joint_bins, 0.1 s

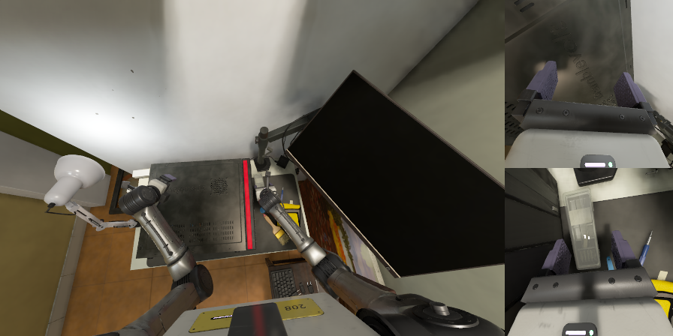R joints -1 5 -31 83 -16 -50 -144, 433 -89 69, 57 3 -82, 5 -100 0, 68. L joints 1 -7 25 116 6 -91 -151, 429 337 252, 45 -3 -89, 72 -59 38, 94. Torso joints 565. Base. Camera 216 -6 938, 36 -4 -93, -11 -99 0

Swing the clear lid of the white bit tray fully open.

128 127 128 126 127 129 129 184 128 128 128 128 128 128 128 255 128 128 128 128
